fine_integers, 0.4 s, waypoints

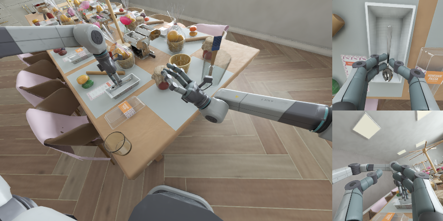R 578 124 968, 17 80 57, 97 -2 -25, 22, tips 0 -20 145, 12 19 147, -12 19 147. L 653 437 806, 1 0 -100, -54 -84 0, 2, tips 0 10 145, 12 -8 146, -12 -8 146. Camera 276 25 1210, 51 22 -83, 25 -96 -10
57815,12364,96763,-9035,-5220,-13414,2174,0,-2015,14527,1152,1873,14652,-1151,1865,14661,65256,43671,80640,30159,-8761,123,156,0,1041,14507,1152,-845,14632,-1151,-805,14604

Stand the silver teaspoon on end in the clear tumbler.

60474,20583,97796,-13773,-4977,-11423,2230,0,-2043,14536,1152,1904,14662,-1151,1897,14671,64374,41705,88195,29541,-7767,4507,0,0,497,14303,1152,-505,14477,-1152,-479,14459
